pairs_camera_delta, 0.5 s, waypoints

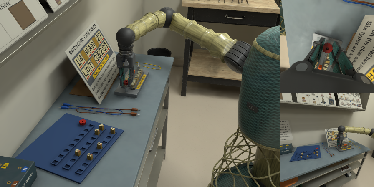R -68 -62 1735, 0 85 53, -97 -14 21, 25. Base. Camera 939, 1 -85 -52

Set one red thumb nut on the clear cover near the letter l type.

position x=-1 y=+3 z=+1 rotation rx=-0.1 ry=+0.0 rz=+0.0 grip=-25 | base forward=+0 left=+0 turn_left=+0.0
